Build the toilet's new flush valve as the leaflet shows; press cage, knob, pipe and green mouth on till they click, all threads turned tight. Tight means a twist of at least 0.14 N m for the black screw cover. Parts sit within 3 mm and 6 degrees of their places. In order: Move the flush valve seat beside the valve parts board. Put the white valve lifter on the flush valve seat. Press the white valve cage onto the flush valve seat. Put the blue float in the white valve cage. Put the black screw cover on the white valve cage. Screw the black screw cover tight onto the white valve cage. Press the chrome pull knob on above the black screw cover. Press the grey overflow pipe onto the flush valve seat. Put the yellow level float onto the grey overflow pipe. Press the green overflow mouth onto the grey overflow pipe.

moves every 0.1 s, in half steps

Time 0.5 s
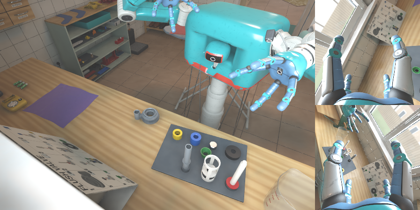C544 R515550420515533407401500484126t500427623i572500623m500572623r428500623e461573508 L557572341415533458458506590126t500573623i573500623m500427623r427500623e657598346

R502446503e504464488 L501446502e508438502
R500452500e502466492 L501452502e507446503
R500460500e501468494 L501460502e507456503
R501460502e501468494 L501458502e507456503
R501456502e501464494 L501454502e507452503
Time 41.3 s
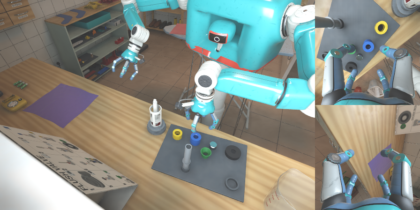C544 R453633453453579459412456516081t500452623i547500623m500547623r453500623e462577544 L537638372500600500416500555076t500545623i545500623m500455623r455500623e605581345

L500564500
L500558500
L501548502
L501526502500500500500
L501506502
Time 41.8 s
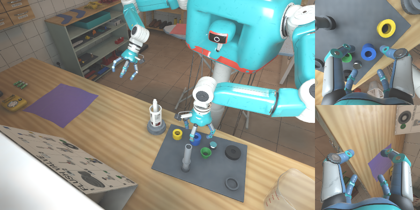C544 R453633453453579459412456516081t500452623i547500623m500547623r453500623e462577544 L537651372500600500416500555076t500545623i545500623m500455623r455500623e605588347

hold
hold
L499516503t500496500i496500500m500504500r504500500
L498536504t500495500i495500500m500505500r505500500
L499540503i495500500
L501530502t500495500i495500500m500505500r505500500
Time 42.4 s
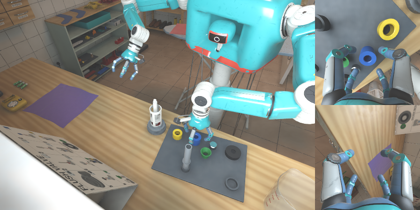C544 R453633453453579459412456516081t500452623i547500623m500547623r453500623e462577544 L537657372500600500416500555068t500541623i541500623m500459623r459500623e604591348

L501516502t500495500i495500500m500505500r505500500
Li495500500m500505500
Lt500496500i495500500m500505500r505500500
Lt500496500i495500500m500505500
Lt500496500i495500500m500505500r504500500
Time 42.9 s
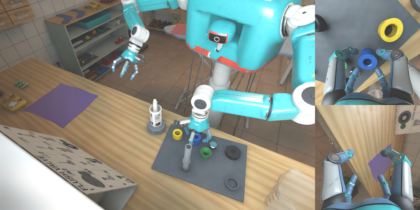C544 R453633453453579459412456516081t500452623i547500623m500547623r453500623e462577544 L537660372500600500416500555057t500535623i535500623m500465623r465500623e604592349

Lt500496500i495500500m500505500r504500500
L501498502t500496500i495500500m500504500r504500500
Lt500496500i495500500m500504500r504500500
L501500502t500496500i495500500m500504500r504500500
Lt500496500i495500500m500504500r504500500
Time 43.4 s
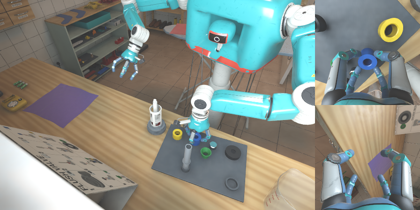C544 R453633453453579459412456516081t500452623i547500623m500547623r453500623e462577544 L537660372500600500416500555043t500528623i527500623m500472623r471500623e604592349

L503500501t500496500i495500500m500504500r504500500
Lt500501500i500500501m500499500r504500500
Lt500498499i496500498m500504498r503500499
Lt500494498i490500496m500510497r509500497
L500500500t500489496i484500493m500515494r514500494
Lm500514495r514500495
Lt500491497
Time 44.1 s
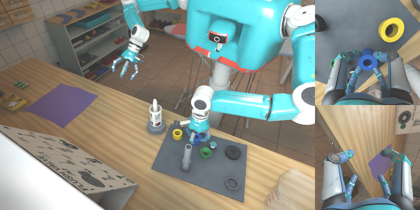C544 R453633453453579459412456516081t500452623i547500623m500547623r453500623e462577544 L537660372500600500416500555038t500526622i525500622m500474622r474500622e604592349

hold
L501494502
L501468502
L501438502
L499410503
L496396505
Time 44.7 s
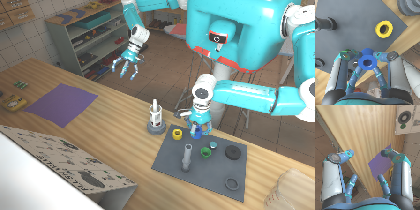C544 R453633453453579459412456516081t500452623i547500623m500547623r453500623e462577544 L536646372500600500416500555038t500526622i525500622m500475622r473500622e604587347

L488392510
L477394515
L454400525
L431414538
L410438549
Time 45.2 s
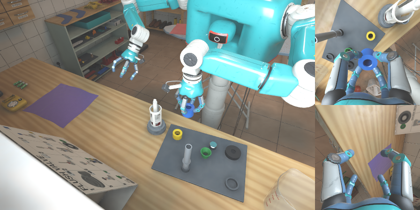C544 R453633453453579459412456516081t500452623i547500623m500547623r453500623e462577544 L524620379500600500416500555038t500526622i525500622m500475622r473500622e592574348

L396460556
L392472558
L397472555
L415476546
L441484534
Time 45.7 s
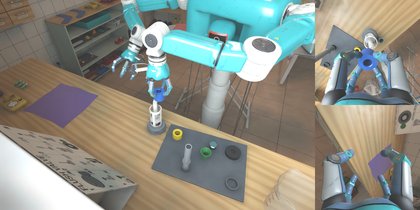C544 R453633453453579459412456516081t500452623i547500623m500547623r453500623e462577544 L497614393501600500416501555038t500526622i525500622m500475622r473500622e567567368

L470490517
hold
hold
L503498501501500502500
L501500502
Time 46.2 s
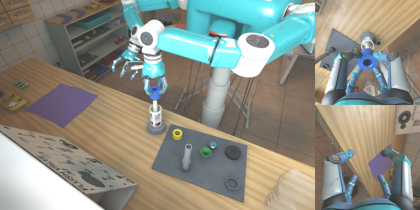C544 R453633453454579459412456516081t500452623i547500623m500547623r453500623e462577544 L495613394500600500416500555038t500526622i525500622m500475622r473500622e564566371

L500508500
L502516499
L502516499
L500514500
L501512502
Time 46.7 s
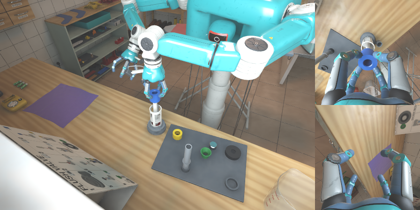C544 R453633453453579459412456516081t500452623i547500623m500547623r453500623e462577544 L495618394500600500416500555038t500526622i525500622m500475622r473500622e564568371

L503512501
L503512501
L501512502
L501512502
L501510502
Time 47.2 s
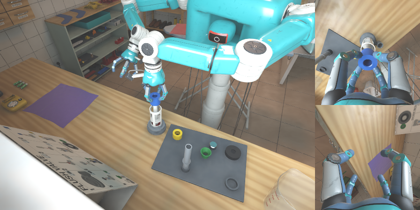C544 R453633453453579459412456516081t500452623i547500623m500547623r453500623e462577544 L495622394500600500416500555038t500526622i525500622m500475622r473500622e564570371

L501506502
hold
hold
hold
L503514501
L503530501
